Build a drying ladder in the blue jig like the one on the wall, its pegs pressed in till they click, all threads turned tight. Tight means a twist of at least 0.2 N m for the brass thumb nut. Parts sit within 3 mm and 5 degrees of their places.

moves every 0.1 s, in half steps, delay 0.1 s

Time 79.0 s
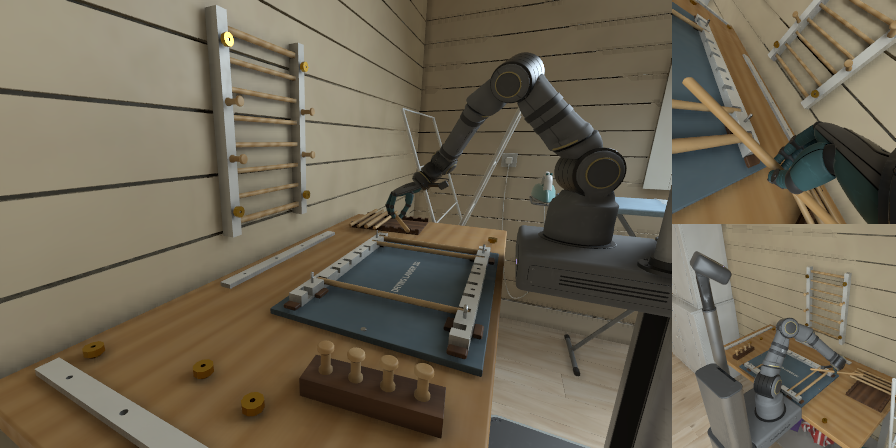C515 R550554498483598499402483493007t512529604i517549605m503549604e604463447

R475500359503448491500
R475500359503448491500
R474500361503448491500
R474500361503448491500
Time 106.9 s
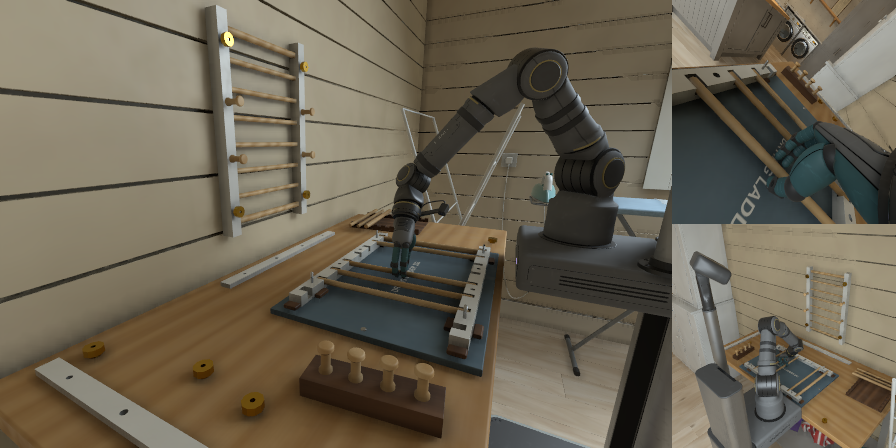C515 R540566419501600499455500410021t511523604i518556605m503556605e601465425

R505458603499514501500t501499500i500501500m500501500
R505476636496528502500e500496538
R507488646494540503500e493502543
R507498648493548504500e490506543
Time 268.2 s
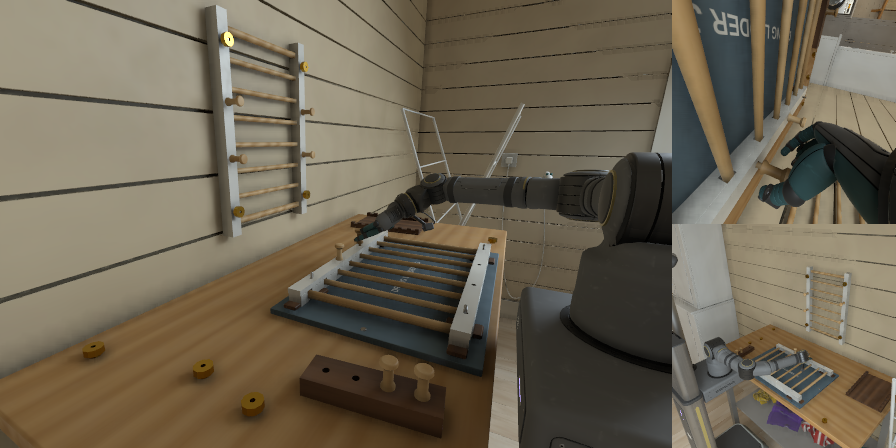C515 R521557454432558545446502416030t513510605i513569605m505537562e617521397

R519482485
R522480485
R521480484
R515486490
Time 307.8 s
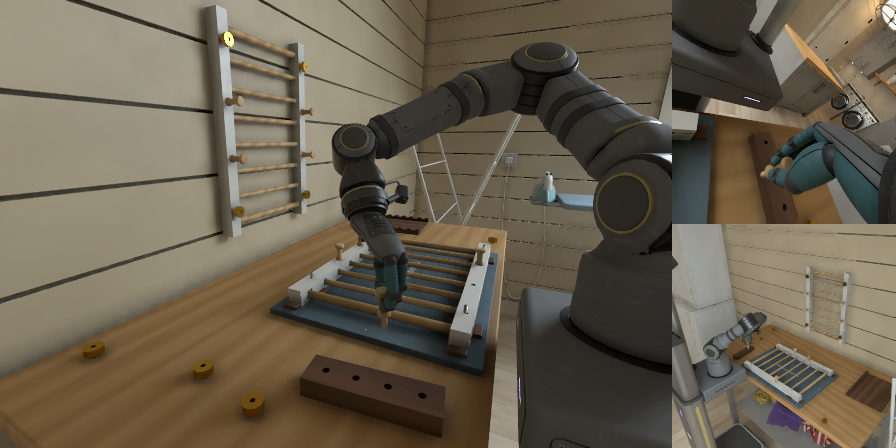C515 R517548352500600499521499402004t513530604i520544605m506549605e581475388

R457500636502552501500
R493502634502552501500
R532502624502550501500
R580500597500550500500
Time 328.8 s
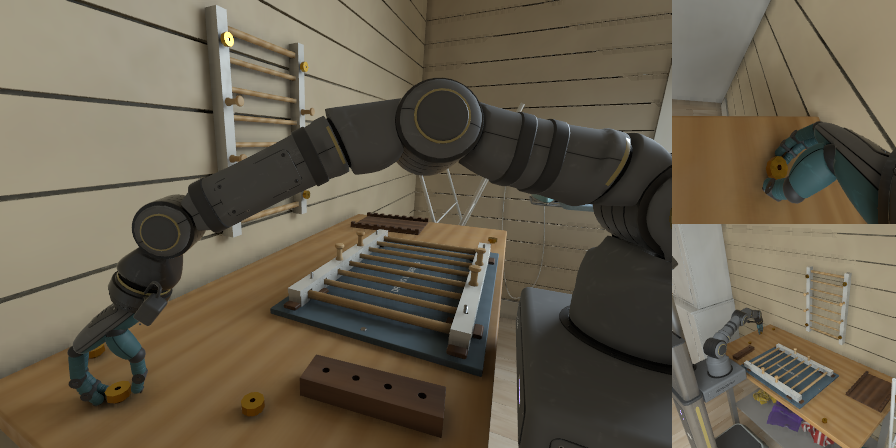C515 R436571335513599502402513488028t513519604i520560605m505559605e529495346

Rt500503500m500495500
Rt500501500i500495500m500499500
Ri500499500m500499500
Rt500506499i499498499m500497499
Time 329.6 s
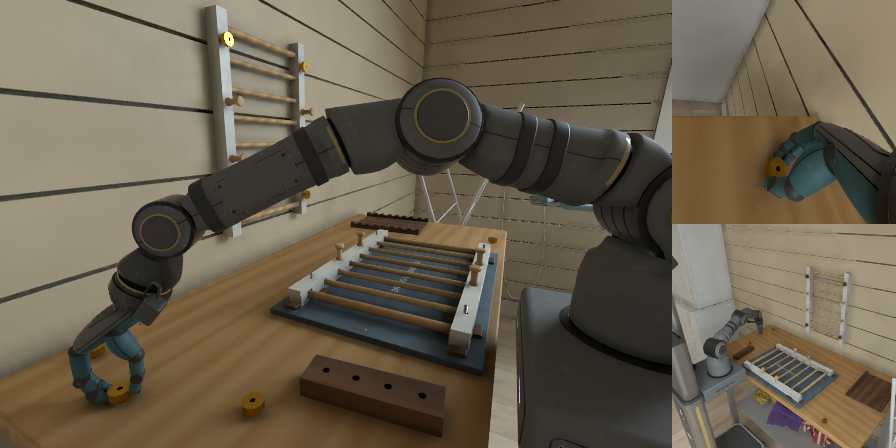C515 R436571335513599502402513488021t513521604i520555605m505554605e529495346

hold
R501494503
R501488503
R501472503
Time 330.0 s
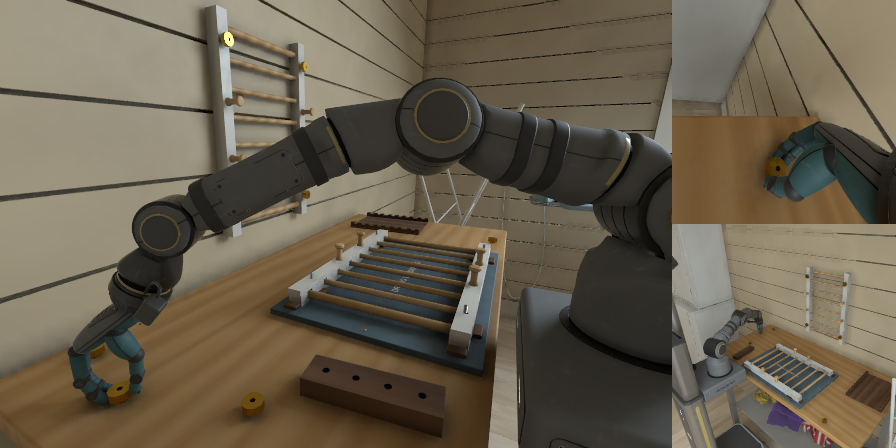C515 R436571335513599502402513488020t513521604i521554606m506554605e529495346

R500454500
R500428500
R500406500
R501390503
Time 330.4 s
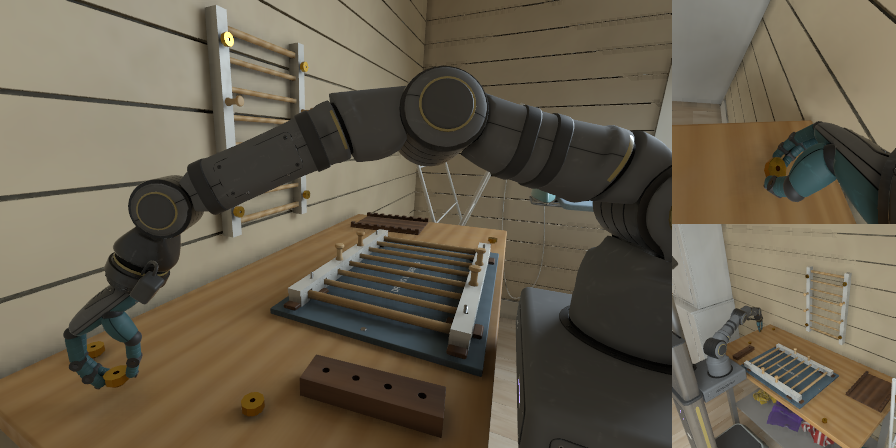C515 R436564335512599502402513488020t513521604i521554606m506554605e531491346

R501386503
R501406503
R502434501
R502466501
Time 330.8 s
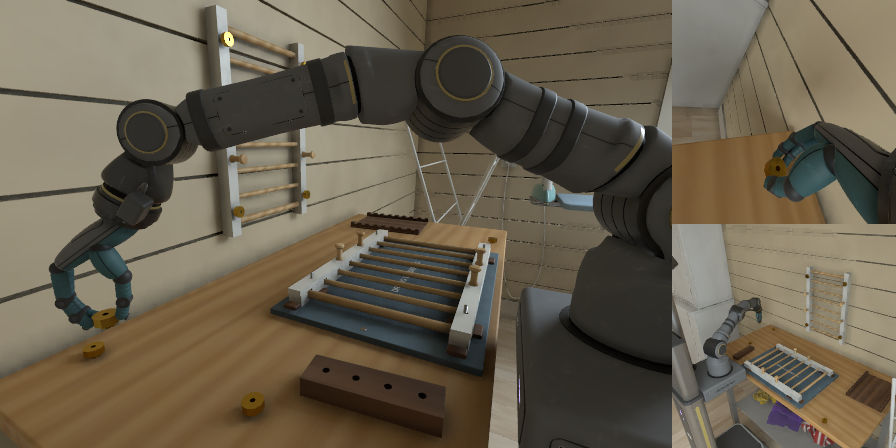C515 R436544336512599502401512488020t513521604i521554606m506554605e533485345

hold
hold
hold
hold
R501508503e498514504
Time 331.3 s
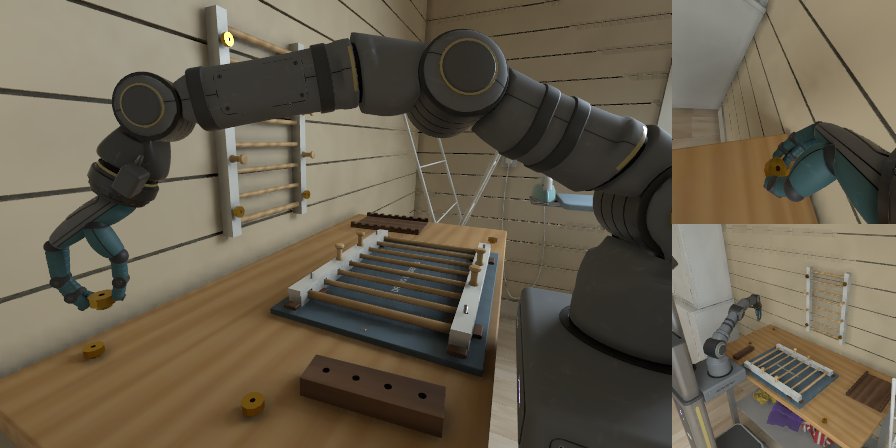C515 R436540335513599502402513488020t513521604i521554606m506554605e534484345

R501522503t502508498m500497499e498530504
R501542503e499546502
R500554500e498554499
R500562500e498556499
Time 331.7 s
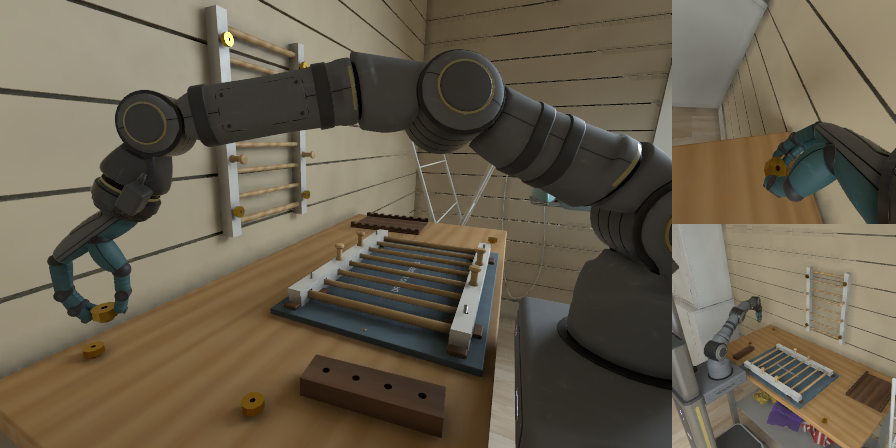C515 R436547336513599502402513488020t514521604i521554606m506554605e534491345

R502560501e497554501
R502556501e500554500
R502548501e500552500
R502536501e501550498
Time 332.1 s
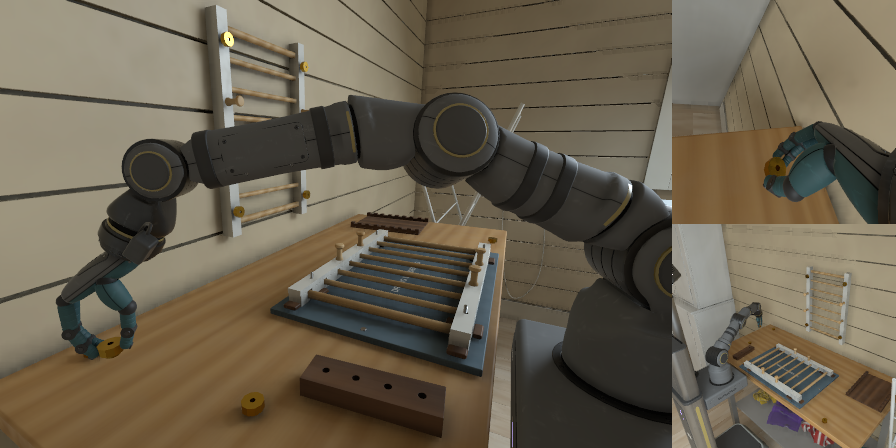C515 R436557335513599502402513488020t514521604i521554606m506554605e533498345

Re499528502
hold
hold
hold
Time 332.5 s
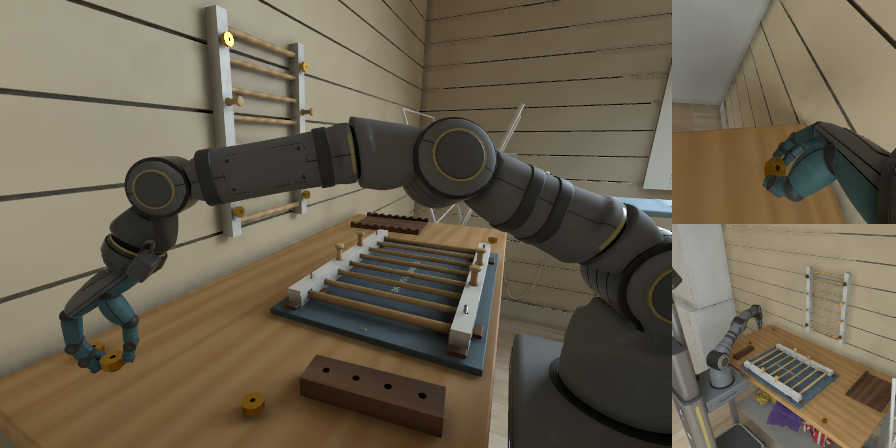C515 R436560335513599502402513488020t514521604i521554606m506554605e534505345

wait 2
R501494503
R504488506
R514478517
R527470533500496500500
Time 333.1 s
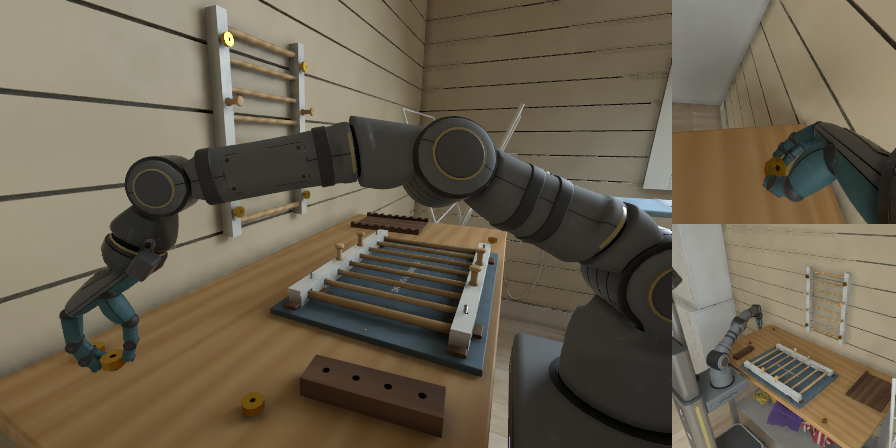C515 R436559336513599502402513488020t514521604i521554606m506554605e534504345

R547468557500480500500
R565472578499458497500t500508498i498495498
R578480596499434497500
R586486604498414499500
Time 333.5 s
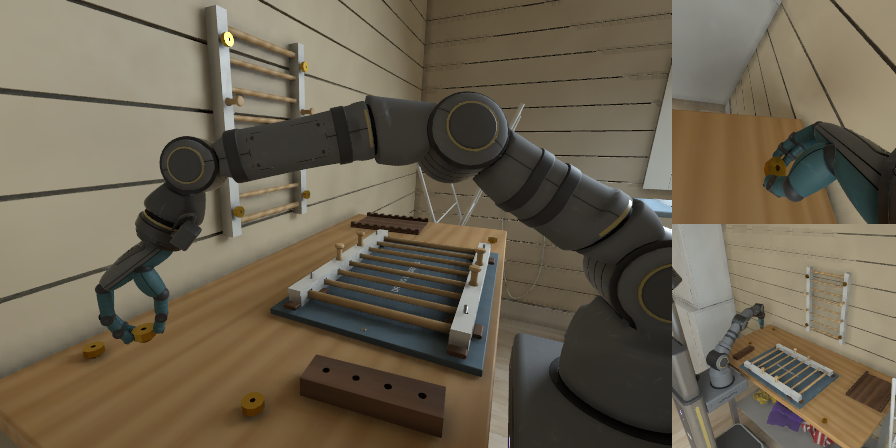C515 R443554344513599503404513477020t514521604i520554606m506554605e540496353

R591492608498402499500
R591496608498398499500
R591498608498398499500
R591500608498398499500
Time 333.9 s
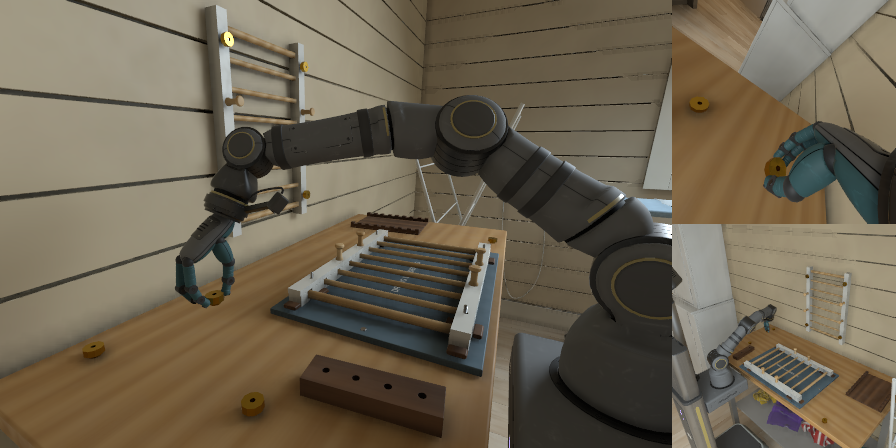C515 R459553364509599510432514428020t513521604i520554605m506554605e548497369

R593500609498398499500
R592500611498400499500
R589500608498408499500
R584500599501420498500
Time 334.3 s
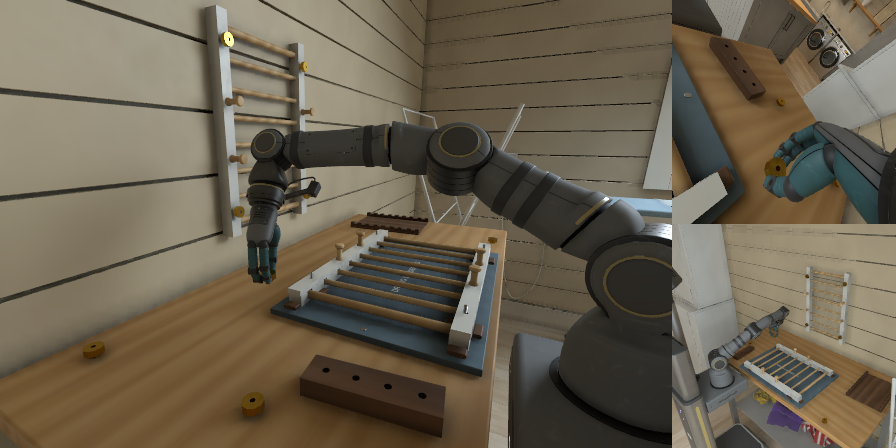C515 R475552384501599513489513401020t513521604i520554605m506554605e548506377

R568500579501446498500
R549500558501470498500
R528500531
R512500514501496498500
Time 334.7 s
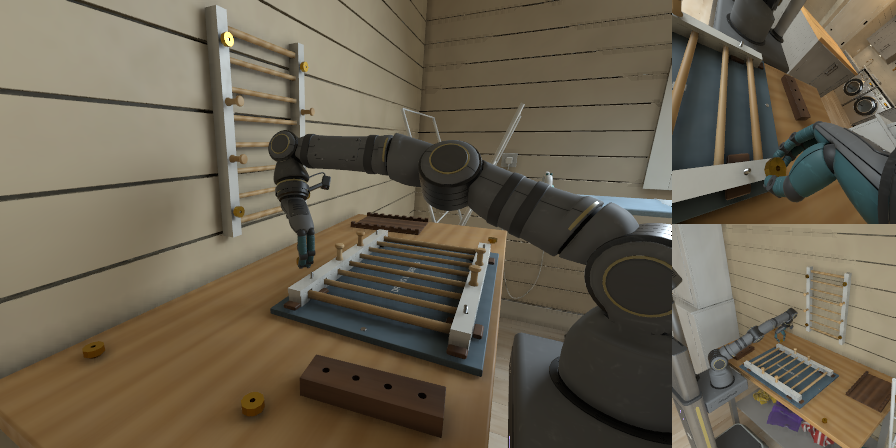C515 R488553399496599512526513404020t513521604i520554605m506554605e547511379

hold
hold
hold
hold
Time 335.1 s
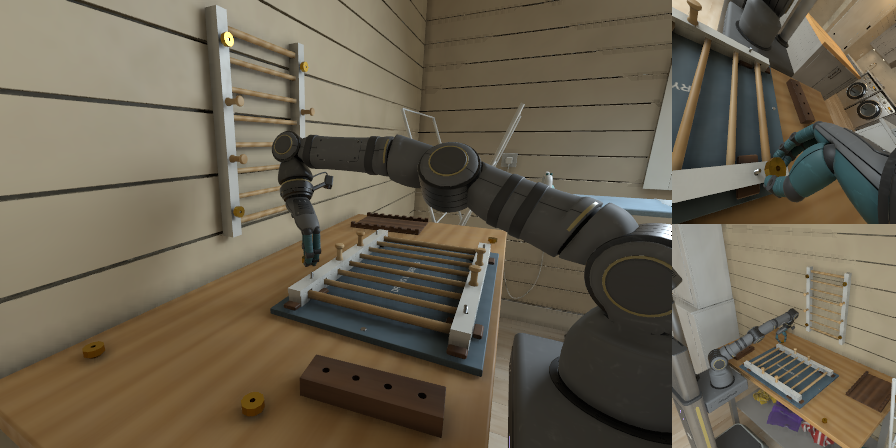C515 R490553401496599512528513405020t513521604i520554605m506554605e547512379

hold
R502500501
R505502504498500499500
R506504507t499508499i500495499m499497500
R508504508496500500500
R506504507
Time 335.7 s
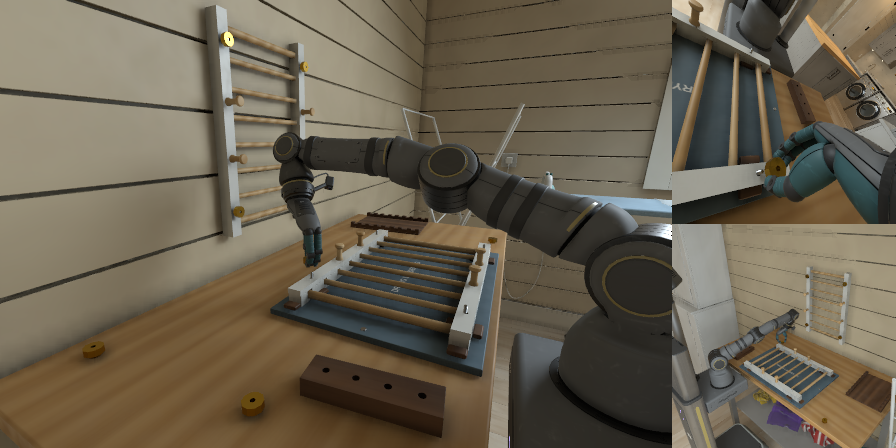C515 R490553402497599511528512405020t513521604i520554605m505554606e547512380

R505504504
R502506501
R502510501
R502510501
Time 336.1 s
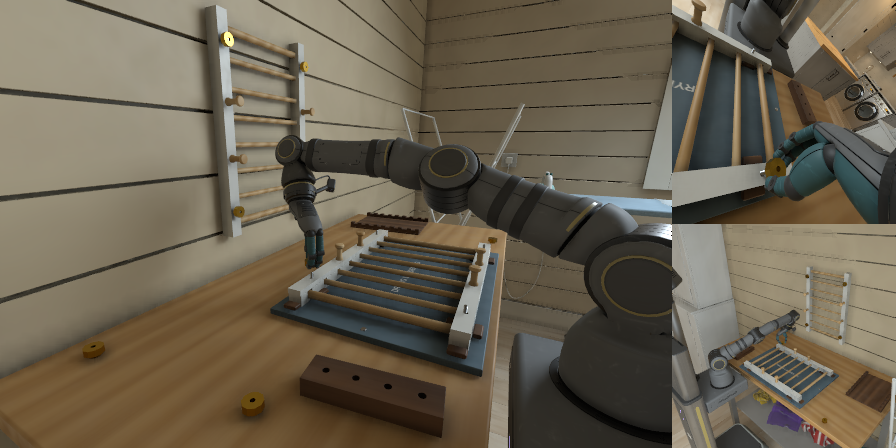C515 R491554402496599510528511405020t512521604i520554605m505554606e548512380

R500512500
R500510500t502508498m500496498
R500510500
R500508500
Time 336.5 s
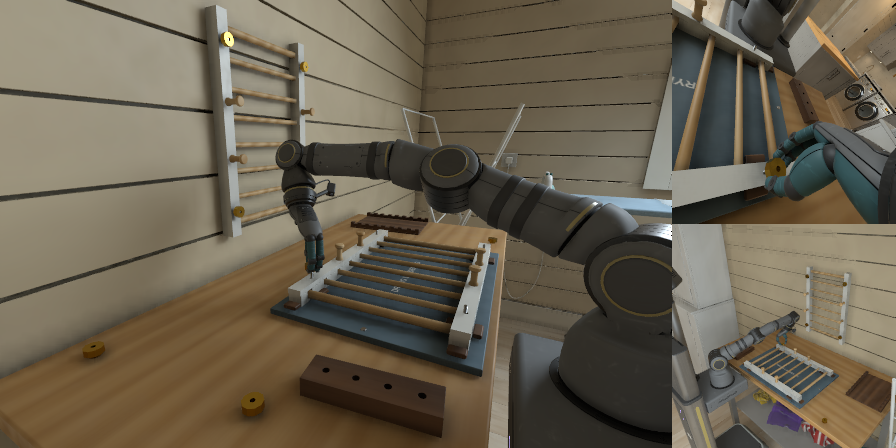C515 R491557402496599510528511405020t512521604i520554605m505554606e548512381

R500510500
R502510501
R502510501
R500508500
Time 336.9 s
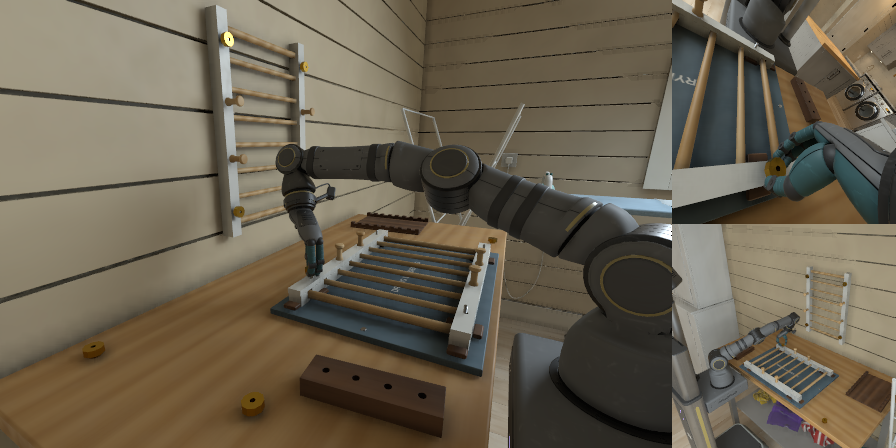C515 R491559402497599510528511405020t513521604i520554605m505554606e549513381

R500508500
hold
R500498500
Rm500498500
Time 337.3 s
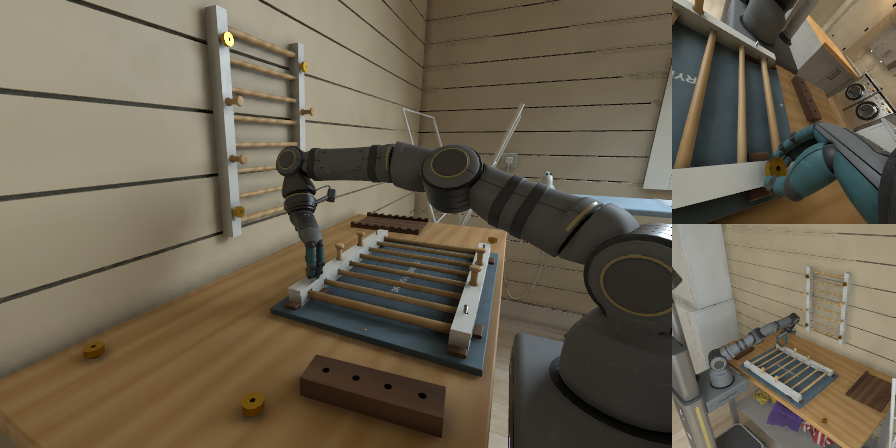C515 R491560402496599510528511405020t513521604i520554605m505553605e549513382

hold
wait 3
R501500498500538500500
R501500498500576500500t501513497i499493498m500495498
R502500501500610500500t502519494i498490497m500493497
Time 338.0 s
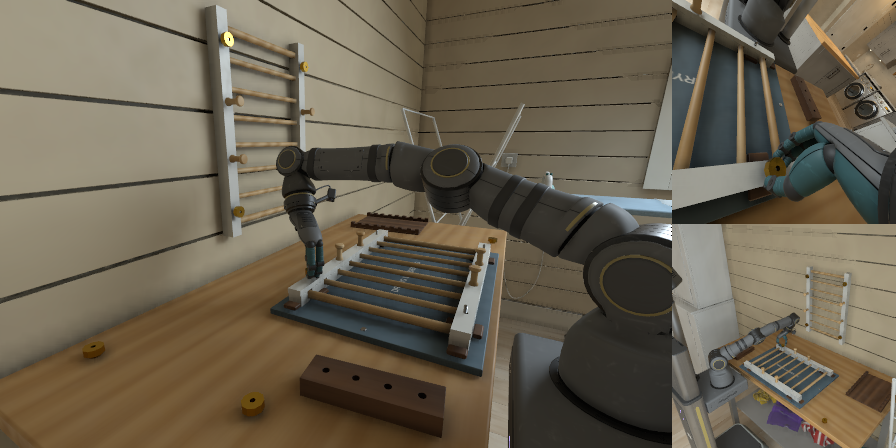C515 R491559402497599510523511403020t513521604i520554605m505553606e550511382

R501502503500624500500
R501502507500632500500t504520494i498490497m500492497
R502502510500634500500
R502500512501636498500i498489497
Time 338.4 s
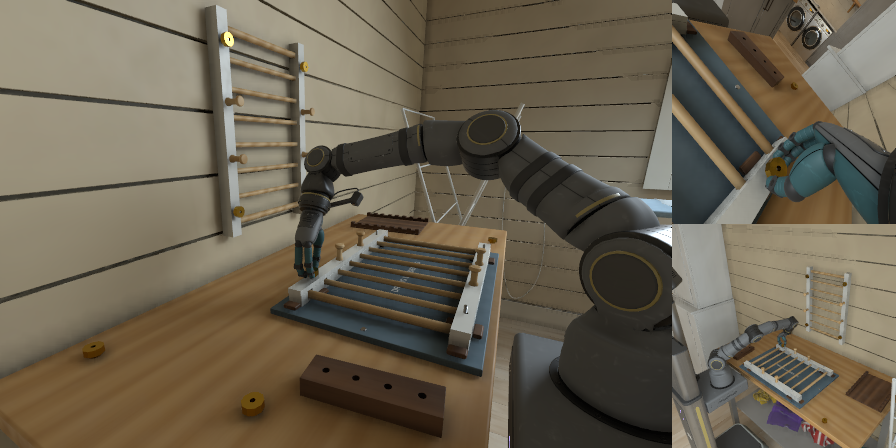C515 R491559403506599509442511419018t511522604i520554605m505553606e569494383

R500498511501634498500
R500496511503628499500
R499496508502620501500
R499494508502610501500
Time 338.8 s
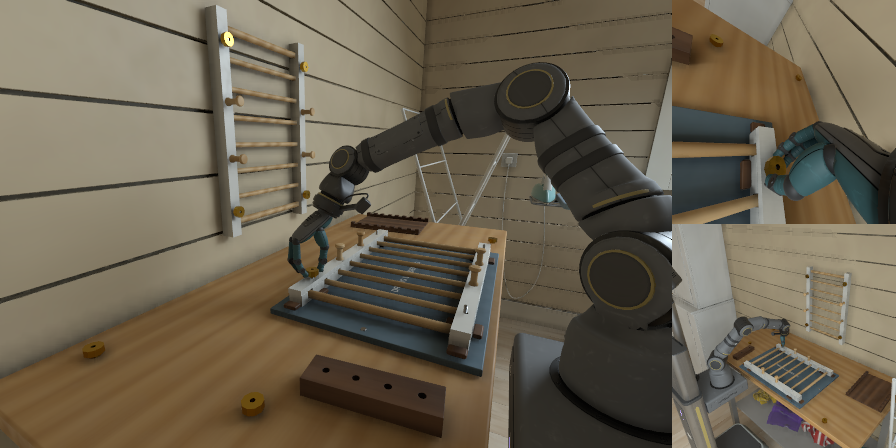C515 R491559403512599502403512478018t513523604i520555606m505553606e574483374

R499494506502600501500
R501494507502594501500
R501496507500592500500
R503496508500594500500
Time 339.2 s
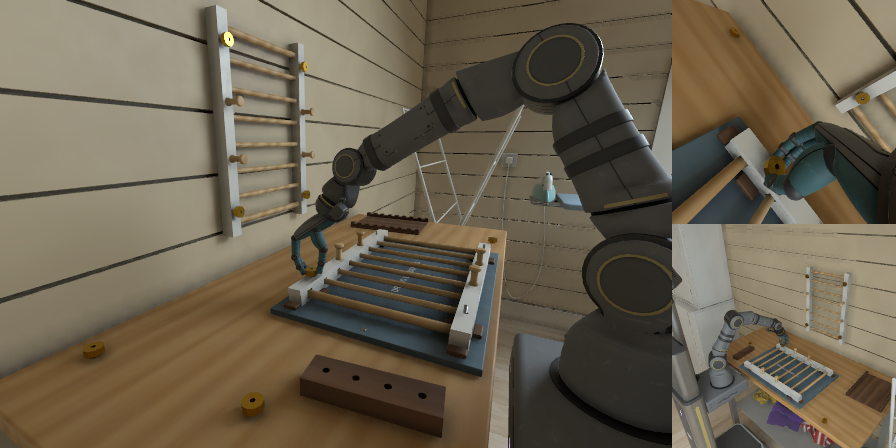C515 R491559404511599495410512543018t514523604i520555606m505552606e571476360

R505496509501598498500
R506498507501606498500
R507500503501616498500t500519494i498487496
R509502499501624498500
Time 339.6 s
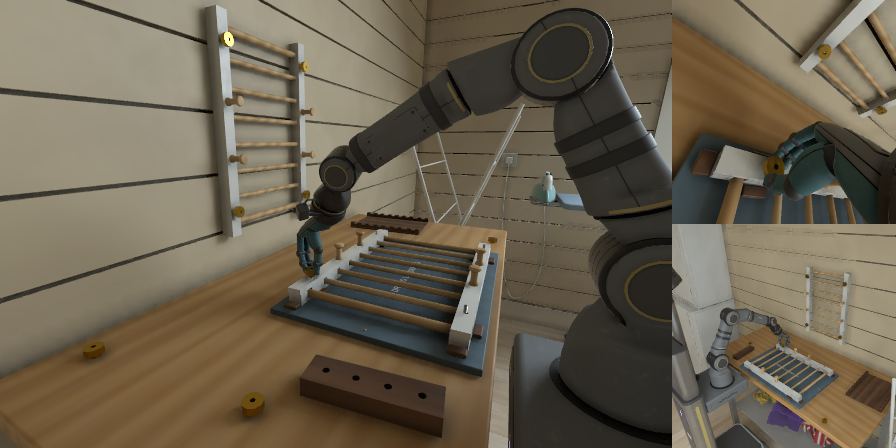C515 R491559404506599489452513587018t515522604i520554606m505551605e564476351

R509502495501630498500
R507502494501634498500
R507504494501636498500
R505502493500634500500e432566523
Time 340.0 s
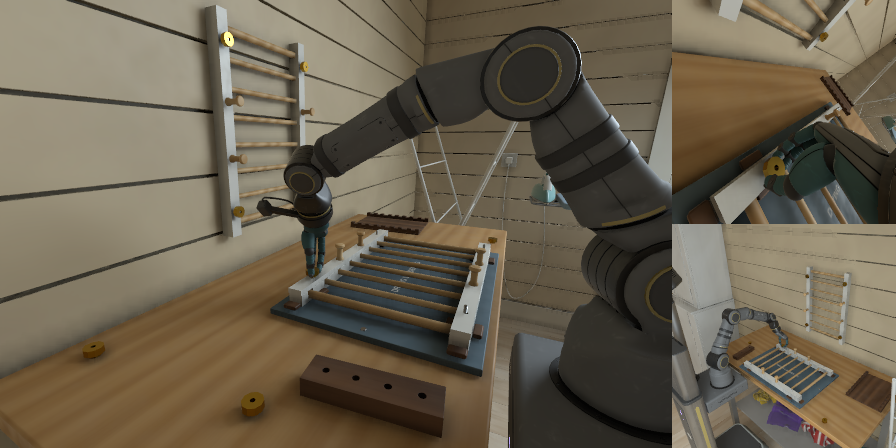C515 R492559403496599488529513595018t513522605i521553606m505551605e553482348

R505502493500634500500e439574535
R504502495499634502500e445578546
R502502496498632499500i498489496m500495498
R498502499498622499500
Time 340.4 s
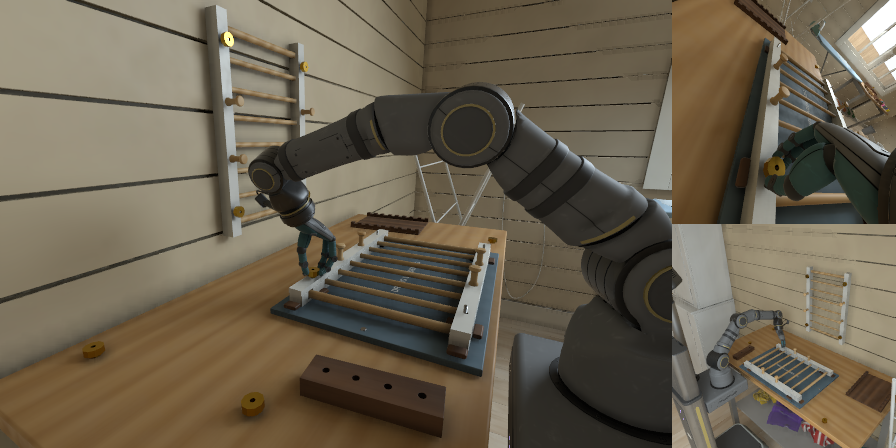C515 R492559402488599496591513539018t513522604i521553606m505551605e542495353

R497502501498606499500
R499502502499568502500
R501502503499532502500
hold
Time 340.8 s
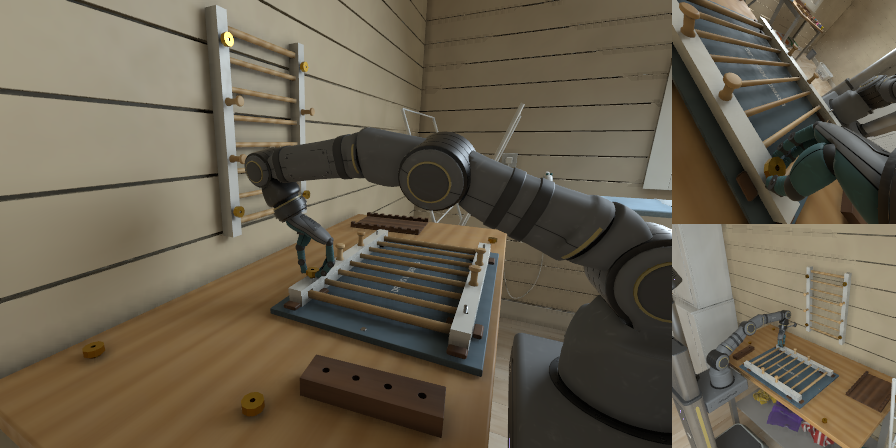C515 R492560402488599504596513474018t511522604i521553605m505552605e537508362

hold
hold
Rt503510498i499495499m500497499
Rt501500500i500500501m500499500
R501502503500498500500t500499500i500501500m500501500
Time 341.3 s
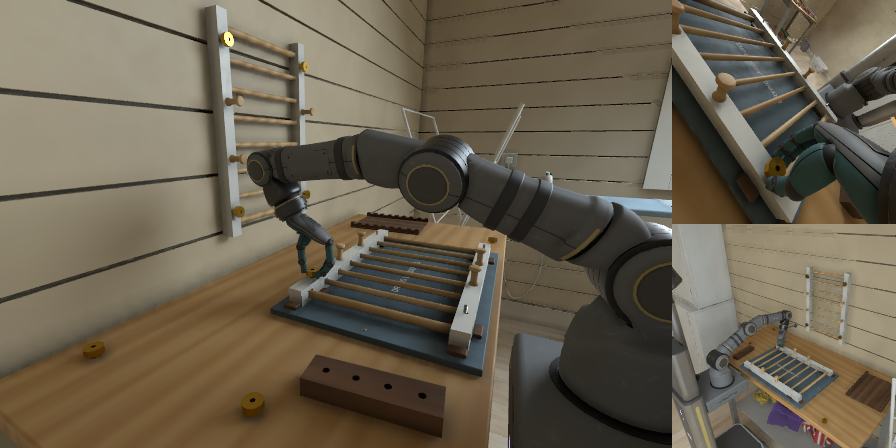C515 R492560402488599504595513470018t511522604i521553605m505552605e537508363

R501502503500490500500t500499500i500502500m500502500
R502500501500460500500t500499500i500502499m500503500
R504498502499424502500t500498500i500503500m500503500
R504496500499394502500t501493500i500509500m500510500
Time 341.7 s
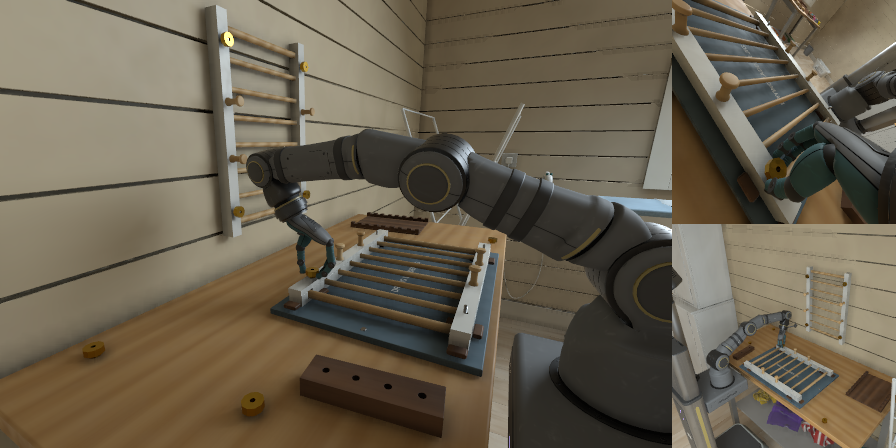C515 R492560402488599503597513478023t510519605i521555606m505554606e537507362

R502496501500378500500t502494500i499508500
R497498501500370500500t502496500m500506500
R497500501501368498500t501501500
R497500503500368500500
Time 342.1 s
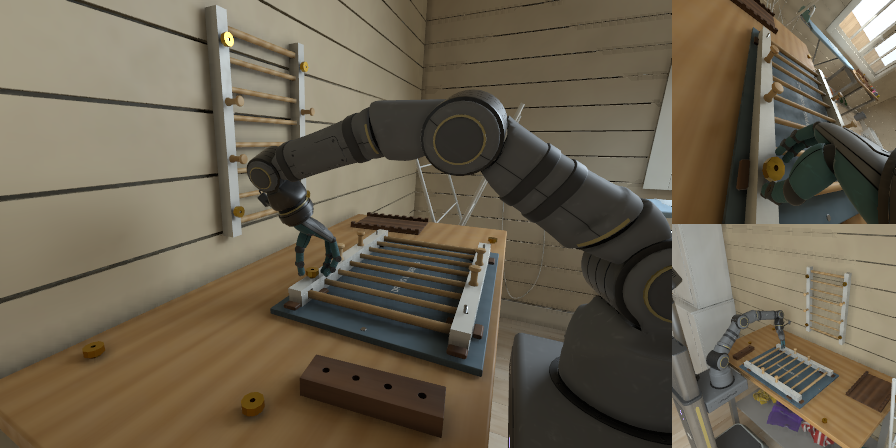C515 R492560402488599494587513548037t512513605i520563606m505563606e542493352

R497498503500368500500
R498496506500368500500
R498496506500368500500
R497496507499370502500
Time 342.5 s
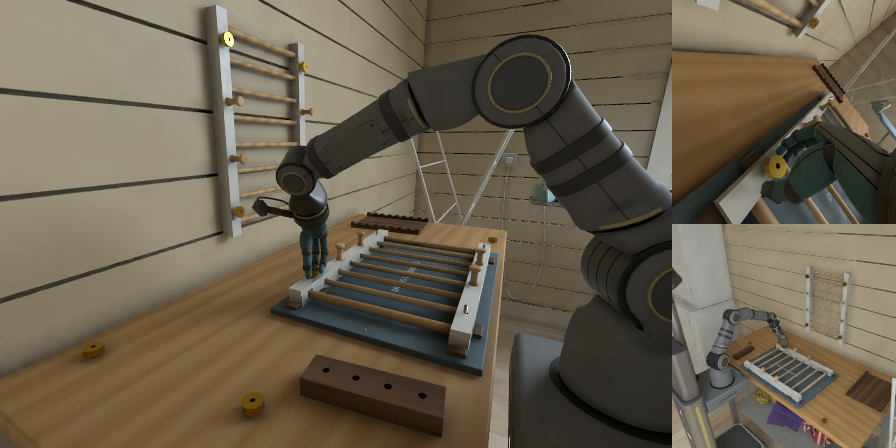C515 R491559402498599487521513597036t512515605i520563605m505563606e554481348

R494496508499372502500
R495496507499380502500
R494496504500388500500
R496496500500394500500
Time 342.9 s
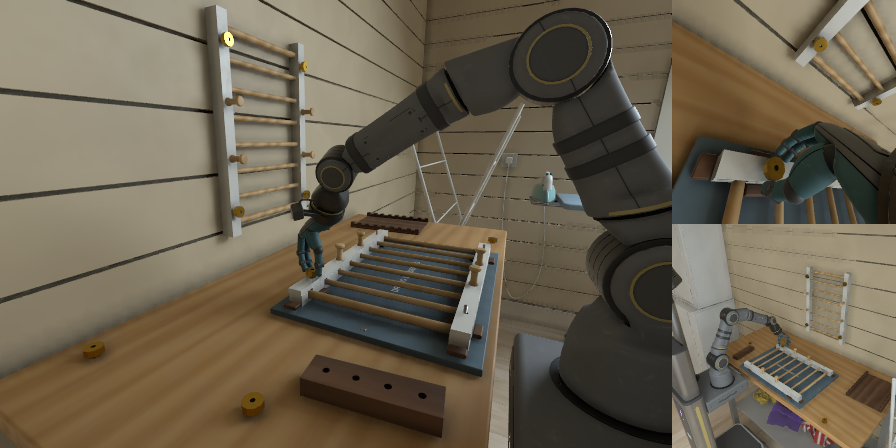C515 R491559403509599490436513576036t512515605i520563605m505563606e567476353

R494496498499394502500e535510567
R496498498497392501500
R500498500497388501500
R503502499496380500500
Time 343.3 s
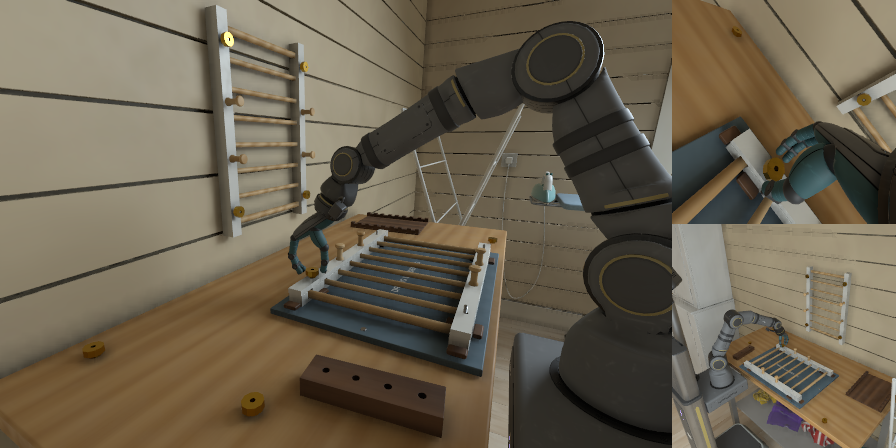C515 R491558403514599498405514528036t512515605i520563605m505563606e571477362

R505504498496374500500
R505508498497370501500
R505506498497368501500
R505506498497368501500
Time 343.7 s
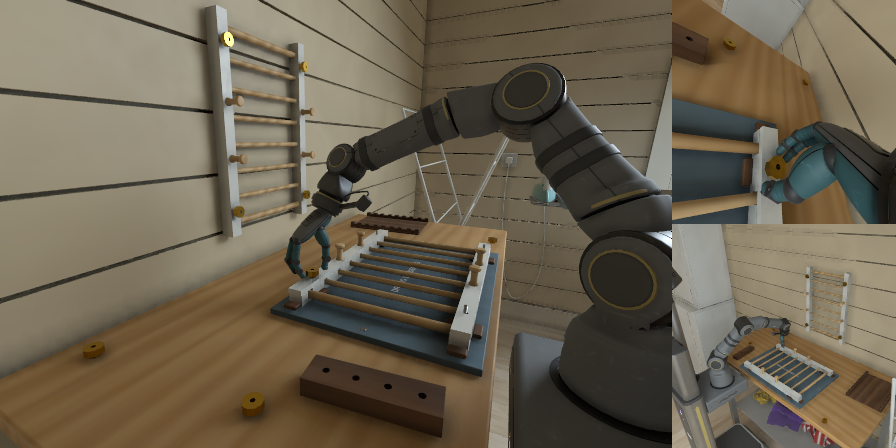C515 R491559403512599507413514452036t512515605i520563605m505563606e572486377

R503504497498368499500
R502502496500368500500
R502498496500368500500
R501498498500378500500
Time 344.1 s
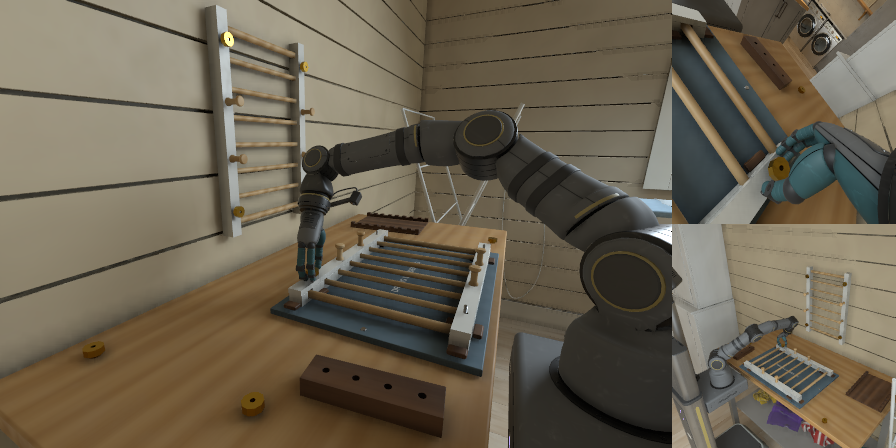C515 R492560403502599513479513403036t512515605i520563605m505563606e561501384

R500500500501394498500
R500500500501432498500
R498500499501468498500
R500498500
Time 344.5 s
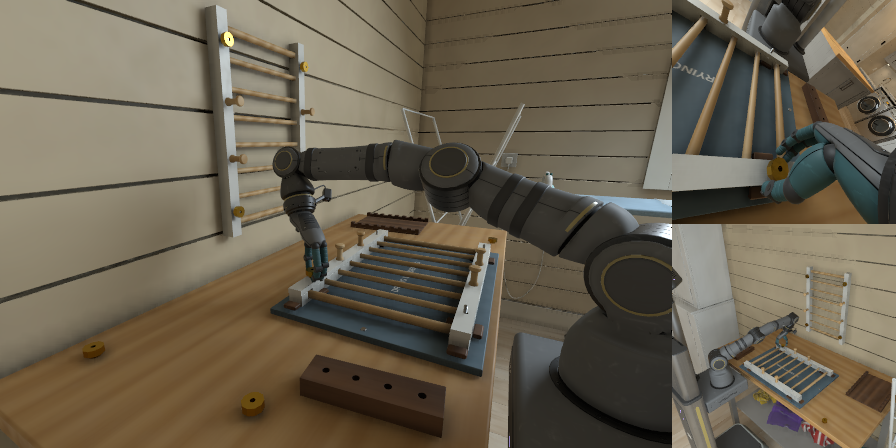C515 R491560403494599511544513411036t512515605i520563605m505563606e548512380

hold
hold
R500498500t500506500i500495500m500494500
hold
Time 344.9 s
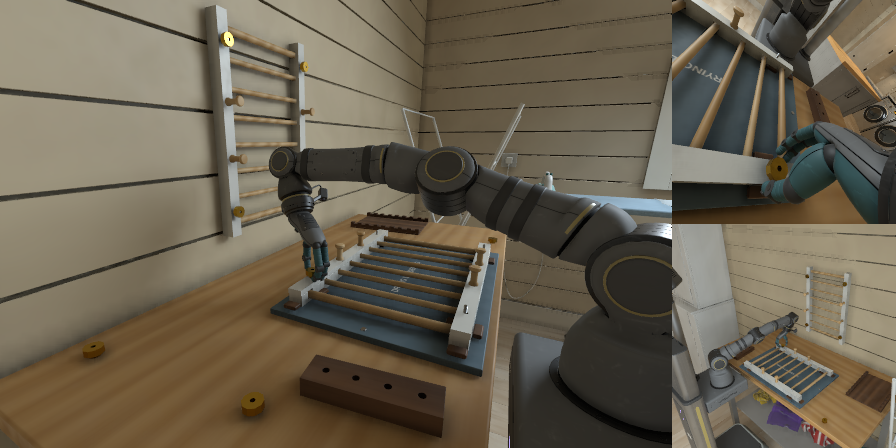C515 R491560403494599511547513413035t512515605i520563605m505563606e546513380

Rt500506500i500495500m500494500
R500498500502502501500t500505500i500494500m500494500
R500498500502504501500t500500499i500494500m500494500
R501498498500512500500i500494500m500494500
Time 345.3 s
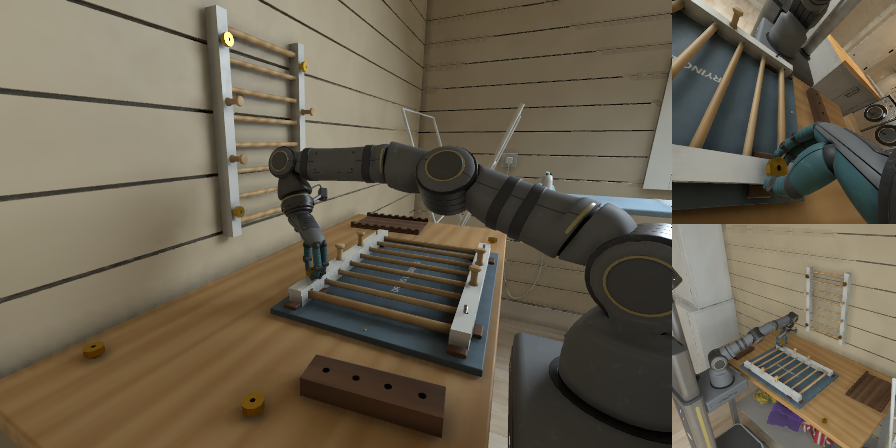C515 R491560403494599512546514412023t513521605i520556606m505556606e547513379

R501498498500542500500t500503499i500499499m500498499
R501498498500578500500t501512498i499497499m500496498
R503500499502610501500t502519496i499495498m500494497
R502500501499626502500t503522494i499492498m500491496
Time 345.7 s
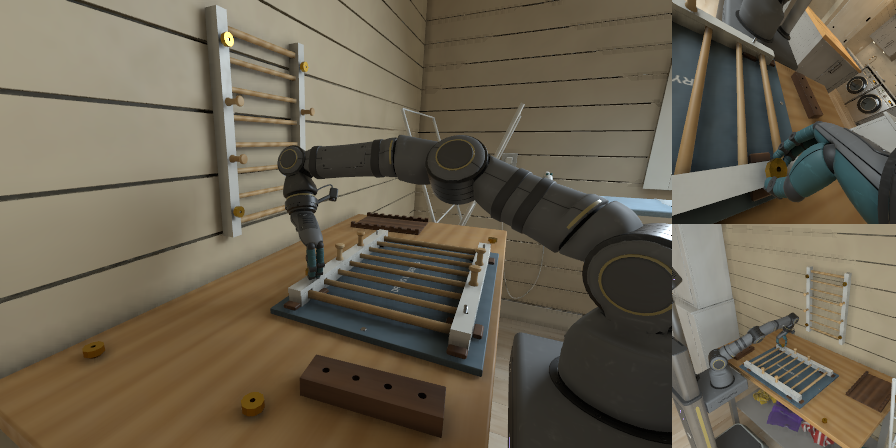C515 R491560402498599514516514402020t512521604i520554605m505554606e551509382

R501502503499634502500
R500502504499636502500i499492498m499489496
R501500507499636502500
R501500507499636502500m499488495
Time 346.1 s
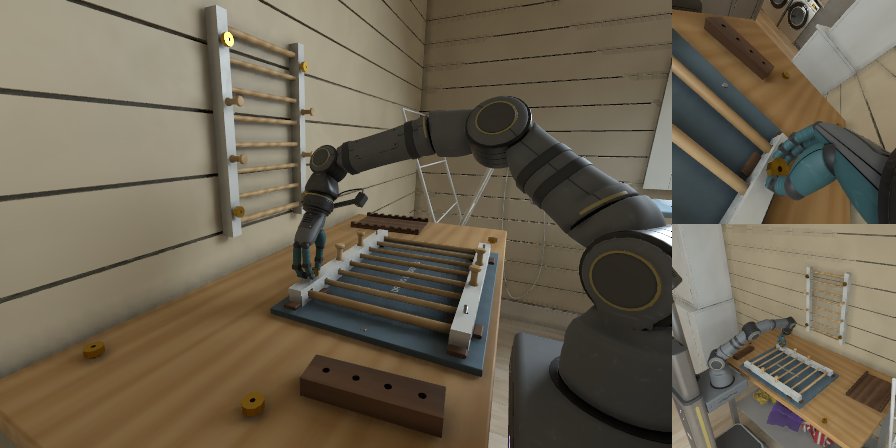C515 R491560402509599511438514423018t512523604i520553605m505555606e566495383

R499498508500634500500
R499496506502632501500
R499494506502622501500
R498494506502612501500
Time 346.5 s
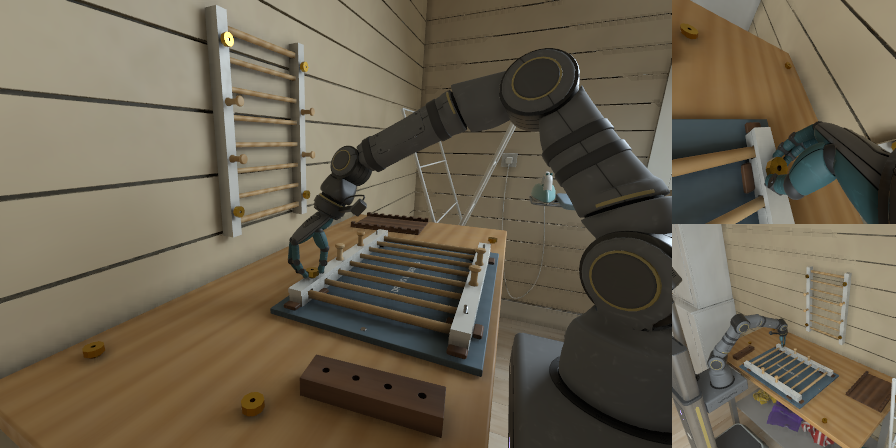C515 R491560403513599501401513496018t513523604i521554606m505555606e573481371

R498494506502602501500
R499494506502598501500
R501494507502598501500
R503496508502596501500
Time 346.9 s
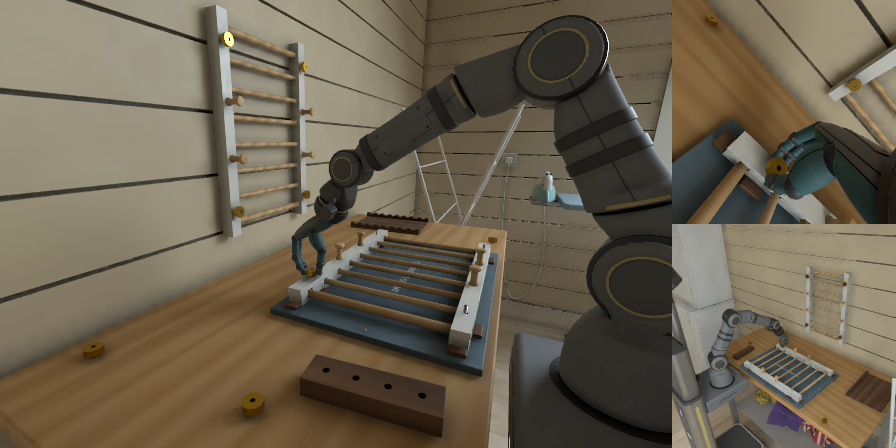C515 R491559403510599492424513563018t514523605i521554606m505555606e568475355

R503496508502580501500
R504496506502560501500
R504498506500548500500
R505500504500542500500
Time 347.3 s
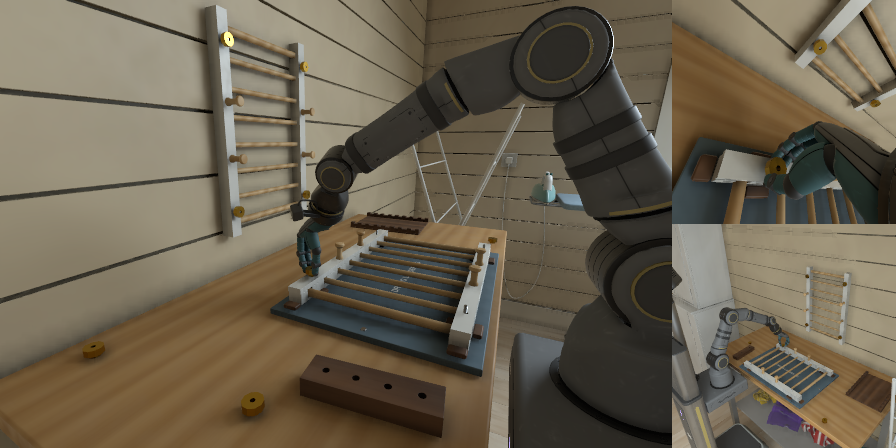C515 R491559403506599490454512588018t514523605i521553606m505554606e564476350

R503500503500542500500
R504500502500546500500e483510499
R504502500498574499500t499519494i498491497m500490496
R506504496497606501500
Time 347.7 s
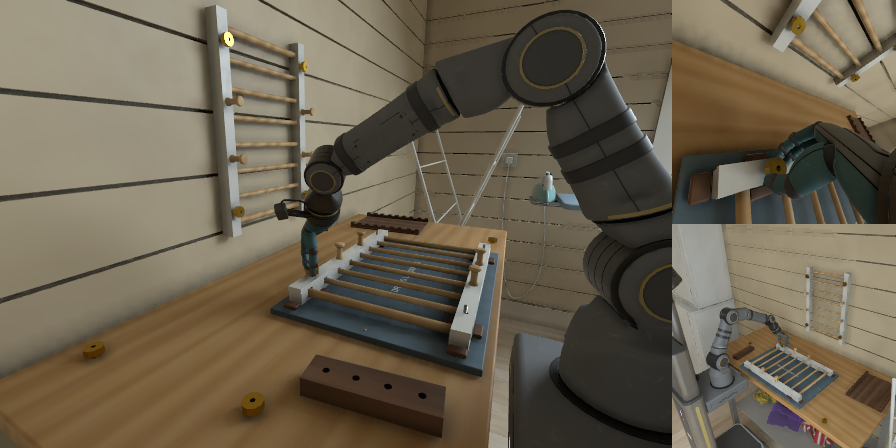C515 R491559403502599488480512597018t514523605i521553605m505554606e561477348

R505504493499630502500
R505504493500630500500t500518495i498493498m499491496
R502502494500604500500t501519494i498492497m499489495
R502502494500572500500
